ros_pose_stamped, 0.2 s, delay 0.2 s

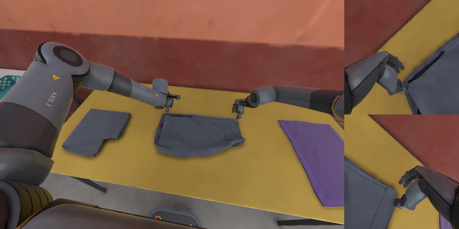R 679 -291 261, -14 -1 -99, 99 0 -14, 46, tips 17 16 124, 26 78 125, 6 78 125, -15 78 121. L 668 116 260, -15 0 -99, -99 7 15, 44, tips 17 -17 124, 26 -77 125, 6 -77 125, -15 -78 121. Base. Head 9 49. Camera 128 12 828, 65 10 -75, 15 -99 0
right_pose: {position: {x: 0.6791, y: -0.2906, z: 0.2610}, orientation: {x: -0.705, y: -0.706, z: 0.053, w: 0.046}}
right_gripper: {position: 0.0462}
right_thumb: {thumb_x: 0.0168, thumb_y: 0.0156, thumb_z: 0.1235}
right_index: {index_x: 0.0264, index_y: 0.0782, index_z: 0.1247}
right_middle: {middle_x: 0.0056, middle_y: 0.0784, middle_z: 0.1248}
right_ring: {ring_x: -0.0154, ring_y: 0.0784, ring_z: 0.1214}
left_pose: {position: {x: 0.6676, y: 0.1159, z: 0.2604}, orientation: {x: 0.681, y: -0.728, z: -0.052, w: 0.055}}
left_gripper: {position: 0.0443}
left_thumb: {thumb_x: 0.0166, thumb_y: -0.0165, thumb_z: 0.1239}
left_index: {index_x: 0.0263, index_y: -0.0771, index_z: 0.1248}
left_middle: {middle_x: 0.0056, middle_y: -0.0775, middle_z: 0.1251}
left_ring: {ring_x: -0.0153, ring_y: -0.0776, ring_z: 0.1211}
base: {forward: 0.0000, left: 0.0000, turn_left: 0.000}
head: {pan: 0.151, tilt: 0.850}

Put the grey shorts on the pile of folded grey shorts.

right_pose: {position: {x: 0.6776, y: -0.2898, z: 0.3004}, orientation: {x: -0.710, y: -0.702, z: 0.042, w: 0.032}}
right_gripper: {position: 0.0581}
right_thumb: {thumb_x: 0.0168, thumb_y: 0.0099, thumb_z: 0.1236}
right_index: {index_x: 0.0271, index_y: 0.0840, index_z: 0.1248}
right_middle: {middle_x: 0.0056, middle_y: 0.0842, middle_z: 0.1248}
right_ring: {ring_x: -0.0160, ring_y: 0.0842, ring_z: 0.1215}
left_pose: {position: {x: 0.6547, y: 0.1253, z: 0.3091}, orientation: {x: 0.613, y: -0.788, z: -0.034, w: 0.038}}
left_gripper: {position: 0.0561}
left_thumb: {thumb_x: 0.0165, thumb_y: -0.0097, thumb_z: 0.1239}
left_index: {index_x: 0.0271, index_y: -0.0841, index_z: 0.1248}
left_middle: {middle_x: 0.0056, middle_y: -0.0842, middle_z: 0.1251}
left_ring: {ring_x: -0.0161, ring_y: -0.0844, ring_z: 0.1212}
head: {pan: 0.153, tilt: 0.849}
